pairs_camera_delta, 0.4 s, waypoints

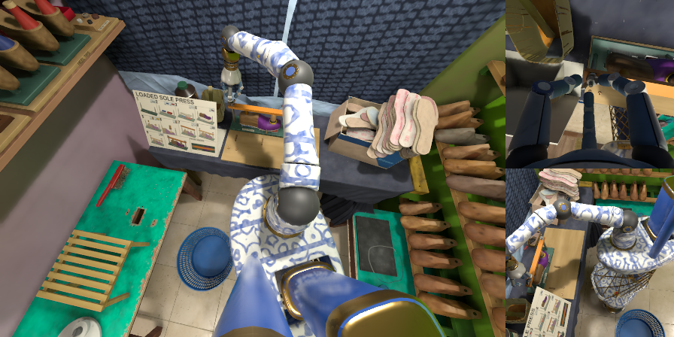R -106 -355 829, -11 45 89, 84 52 -16, 27, tips 0 -22 147, 20 11 147, -18 8 146. Base. Head -15 66. Camera 1569, 0 -41 -91

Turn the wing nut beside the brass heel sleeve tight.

position x=-9 y=+11 z=+15 rotation rx=+0.4 ry=-3.2 rz=-5.6 grip=+2 index index_x=+0 index_y=+1 index_z=+0 middle middle_x=-1 middle_y=+3 middle_z=+1 | base forward=+0 left=+0 turn_left=+0.0 | head pan=+0.0 tilt=-0.1
